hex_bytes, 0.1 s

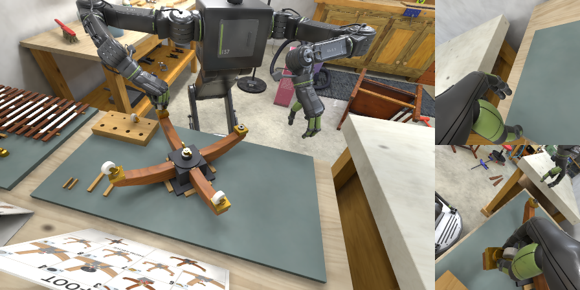R -179 457 631, 5 100 -1, 100 -5 1, 7, tips 16 31 124, 16 61 126, 7 45 63, -10 43 56, -22 42 51. L 311 443 528, 0 100 0, -51 0 86, 56, tips 15 -12 125, 24 -82 125, 7 -83 125, -10 -40 66, -21 -39 59. Base. Camera 1385, 5 72 69, 100 -7 0

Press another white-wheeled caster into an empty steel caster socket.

7FE8007F9800800800FFF8008008008008008008008008008008008008008008008008008008008008006B8800800800800800800800800800800800800800800800800800800
